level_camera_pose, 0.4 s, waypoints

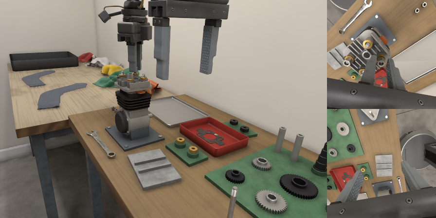R 37 73 357, 0 100 0, -84 0 -54, 76. L -77 135 660, 0 100 0, 33 0 94, 21. Base. Camera 339, 1 37 93, 100 -3 0
R509518339500600500416500446076 L481534415500600500533500594021 B500500500

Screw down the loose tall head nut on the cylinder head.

L481534415500600500538500592000
